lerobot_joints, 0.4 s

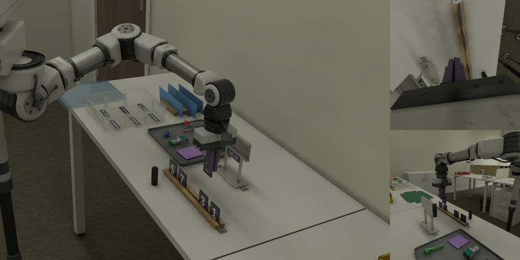R joints -48 105 96 101 76 81 13, 747 -20 120, 0 0 -100, -90 -43 1, 3. Torso joints 572. Camera 571 -1238 846, 9 89 -45, 100 -7 7
{"j1.pos": -48.4, "j2.pos": 104.6, "j3.pos": 96.1, "j4.pos": 101.4, "j5.pos": 76.4, "j6.pos": 81.5, "j7.pos": 13.4, "grip.pos": 3, "t1.pos": 571.5}

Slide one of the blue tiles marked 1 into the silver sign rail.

{"j1.pos": -36.0, "j2.pos": 102.5, "j3.pos": 97.6, "j4.pos": 76.8, "j5.pos": 75.9, "j6.pos": 85.8, "j7.pos": 25.1, "grip.pos": 0, "t1.pos": 571.5}
